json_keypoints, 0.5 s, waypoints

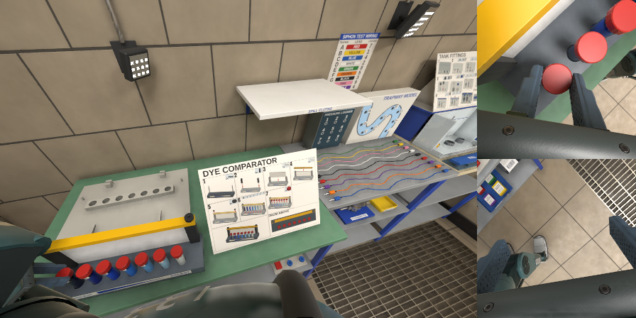R 201 -370 863, 33 1 -94, -2 -100 -1, 110. L 137 507 917, 36 -19 -91, -47 -88 0, 31. Base. Head 15 40. Camera 111 20 1437, 74 20 -64, 26 -97 0
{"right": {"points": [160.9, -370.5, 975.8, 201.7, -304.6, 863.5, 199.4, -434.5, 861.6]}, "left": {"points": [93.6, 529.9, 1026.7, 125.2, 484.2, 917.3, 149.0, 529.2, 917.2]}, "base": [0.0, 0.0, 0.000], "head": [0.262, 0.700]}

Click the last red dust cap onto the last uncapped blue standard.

{"right": {"points": [162.3, -369.0, 977.0, 201.3, -303.0, 864.1, 200.0, -433.0, 862.5]}, "left": {"points": [94.3, 530.9, 1033.1, 132.0, 497.9, 923.6, 141.3, 515.6, 923.3]}, "base": [-0.1, 0.2, 0.000]}
